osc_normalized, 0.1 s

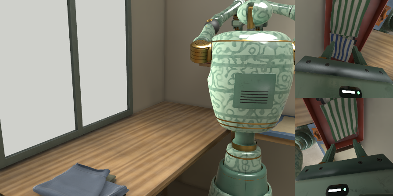R 525 -134 558, 23 -10 -97, 88 -40 25, 55. L 583 -17 559, 23 -10 -97, -88 40 -25, 55. Base. Camera -1582 272 685, 96 14 -25, 15 -99 -1

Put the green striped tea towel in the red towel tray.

[-0.052, 0.016, 0.005, 0.000, 0.001, -0.007, 0.01, -0.047, 0.032, 0.008, 0.000, 0.000, 0.000, -0.01, 0.000, 0.000, 0.000]
